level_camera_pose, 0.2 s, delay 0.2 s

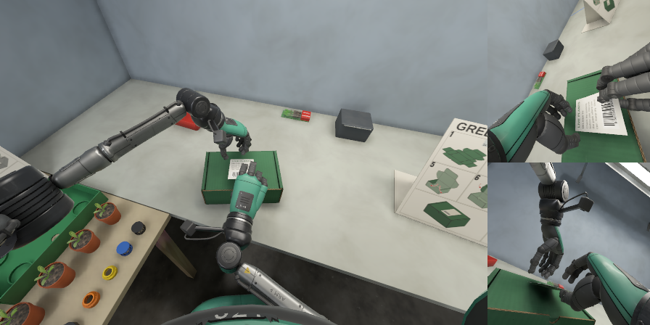R 9 441 327, 13 53 84, 25 -83 49, 19, tips 15 29 124, 24 63 126, 6 63 125, -10 41 66, -22 39 60. L -27 452 418, -7 100 -1, -87 -7 -48, 42, tips 15 -18 124, 21 -76 125, 4 -76 125, -13 -76 122, -27 -78 109. Base. Head -3 46. Camera 576, 0 76 64, 100 0 0
R502610332513553584525417549019t500500500i500500500m500500500r500500500l500500500 L493613355493600499413493452042t500500500i500500500m500500500r500500500l500500500 B500500500 E500500

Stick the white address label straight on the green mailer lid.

R503613335509553584523417550019t499501500 L493613352493600499413493452043i501500499m500501500r500499500
